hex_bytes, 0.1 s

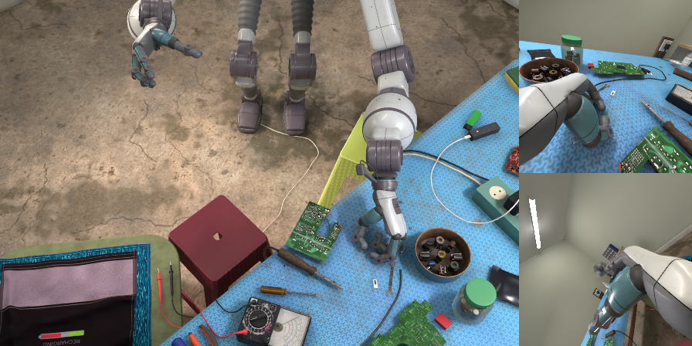R -209 1099 1072, 69 -5 -72, -72 -12 -68, 119, tips 21 -14 152, 30 130 154, 6 130 155. L 271 1398 710, -50 74 -45, -67 0 74, 4, tips 25 -41 132, 27 -76 134, 8 -54 91. Camera 1397, 0 83 56, 100 0 0

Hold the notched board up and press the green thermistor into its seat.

80080080080080080000080080080080080080080080080080F7FF7EE800800800F01800800800800800800800800800
